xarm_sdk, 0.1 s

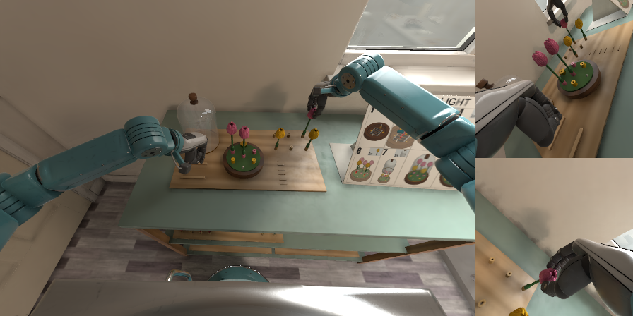R 659 -263 144, 0 0 -100, 100 0 0, 25, tips 15 25 124, 24 65 126, 6 66 125. L 466 127 96, 0 0 -100, -88 47 0, 0, tips 21 -44 80, 18 -47 124, 6 -43 74. Base. Camera 144 2 549, 59 1 -80, 2 -100 0
right.set_servo_cartesian([659.1, -263.1, 144.5, 179.9, -0.1, 89.9])
right.set_gripper_position(225)
right.move_thumb(14.7, 25.3, 124.3)
right.move_index(24.0, 65.3, 125.9)
right.move_middle(6.1, 65.9, 125.4)
left.set_servo_cartesian([466.2, 127.3, 95.9, -179.8, -0.2, -118.0])
left.set_gripper_position(0)
left.move_thumb(21.3, -44.0, 80.4)
left.move_index(17.7, -46.8, 124.2)
left.move_middle(5.9, -43.3, 74.4)
base.move(0.0, 0.0, 0.0)

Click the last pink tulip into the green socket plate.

right.set_servo_cartesian([659.1, -263.2, 144.5, 179.9, -0.2, 89.9])
right.set_gripper_position(209)
right.move_thumb(14.8, 24.1, 124.2)
right.move_index(23.9, 64.0, 125.8)
right.move_middle(6.1, 60.9, 125.4)
left.set_servo_cartesian([466.2, 127.3, 95.9, -179.8, -0.2, -117.9])
left.move_thumb(21.2, -44.6, 80.1)
left.move_index(17.6, -47.4, 124.7)
left.move_middle(6.6, -42.9, 75.2)
base.move(0.0, 0.1, 0.0)
